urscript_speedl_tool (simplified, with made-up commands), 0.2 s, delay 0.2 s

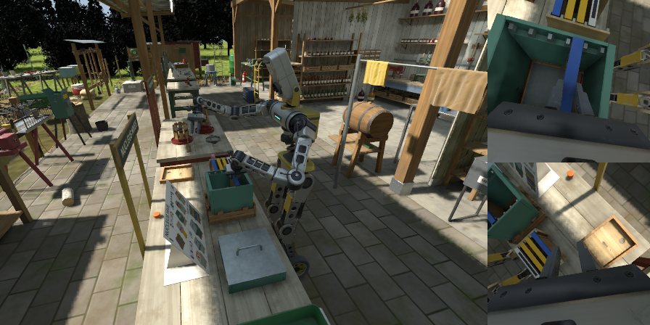R -331 543 1500, -12 87 -47, -96 1 26, 32. L -63 688 1161, -15 83 54, 97 0 26, 21. Base. Camera 901, -1 46 89, 100 1 0

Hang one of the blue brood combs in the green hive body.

right: speedl(in_tool([0.000, 0.000, 0.000, 0.00, 0.00, 0.00]), a=5)
right: rq_move(181)
left: speedl(in_tool([-0.001, 0.001, 0.003, 0.00, 0.00, 0.00]), a=5)
left: rq_move(255)
set_base([0.000, 0.000, 0.00])
